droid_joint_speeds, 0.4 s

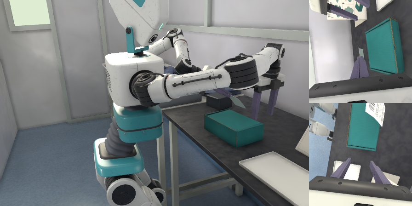R joints 108 42 -101 82 -71 90 -61, 523 -234 162, -2 10 -99, 99 17 0, 75. L joints 114 8 -105 122 -128 86 34, 480 -34 196, 81 -10 -57, -58 -12 -81, 0. Torso joints 301. Base. Camera -151 -1085 575, 24 92 -32, 96 -27 -5

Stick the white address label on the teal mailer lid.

[0.00, 0.00, 0.00, 0.00, 0.00, 0.00, 0.00, 0.41, -0.13, -0.40, -0.03, -0.25, -0.10, 0.09, 0.13, 1.00, 0.000, 0.000, 0.000, 0.000]
